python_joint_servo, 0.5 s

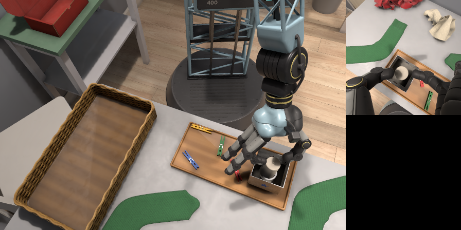R joints 5 30 15 125 -127 10 -146, 719 91 133, 52 5 -85, 12 -99 1, 41, tips 0 -34 158, 30 125 156, 0 31 160, -30 123 159. Torso joints 512. Camera 1000 -106 889, -49 -9 -87, -3 100 -9
arm.servo_j([0.084, 0.528, 0.269, 2.181, -2.214, 0.174, -2.544])
arm.gripper.move(0.041)
arm.move_thumb(0.000, -0.034, 0.158)
arm.move_index(0.030, 0.125, 0.156)
arm.move_middle(0.000, 0.031, 0.160)
arm.move_ring(-0.030, 0.123, 0.159)
torso.move(0.512)

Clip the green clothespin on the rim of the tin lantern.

arm.servo_j([0.062, 0.507, 0.271, 2.315, -2.185, 0.487, -2.404])
arm.gripper.move(0.021)
arm.move_thumb(0.000, -0.025, 0.157)
arm.move_index(0.030, 0.124, 0.157)
arm.move_middle(0.000, 0.019, 0.160)
arm.move_ring(-0.030, 0.125, 0.157)
